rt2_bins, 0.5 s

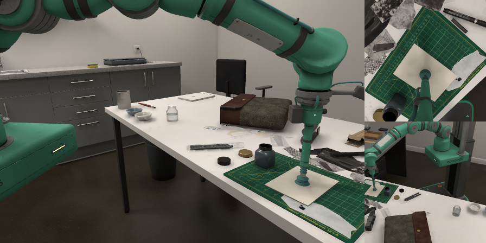R 769 206 -2, 0 0 -100, 8 -100 0, 40. Camera 598 -353 326, -20 94 -29, 98 20 -3

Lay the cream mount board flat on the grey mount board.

0 125 132 163 128 128 128 0
